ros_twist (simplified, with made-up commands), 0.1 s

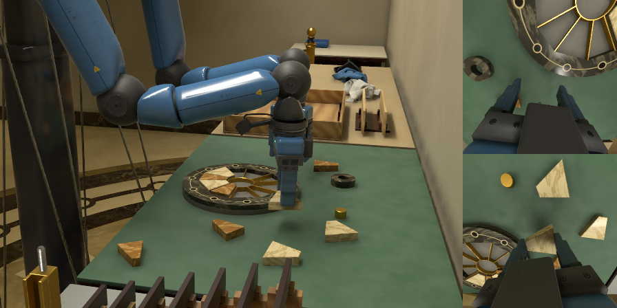R 522 -61 71, 0 0 -100, 38 -92 0, 58. L 443 231 56, -1 -1 -100, -100 8 1, 75. Base. Camera 807 -1057 487, -36 88 -31, 93 38 1

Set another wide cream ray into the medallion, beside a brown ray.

right_twist: {linear: {x: -0.183, y: 0.129, z: -0.005}, angular: {x: -0.01, y: -0.01, z: 0.13}}
right_gripper: {position: 0.046}
left_twist: {linear: {x: 0.149, y: 0.151, z: -0.009}, angular: {x: -0.01, y: -0.02, z: 0.43}}
left_gripper: {position: 0.075}
cmd_vel: {linear: {x: 0.000, y: 0.000}, angular: {z: 0.00}}
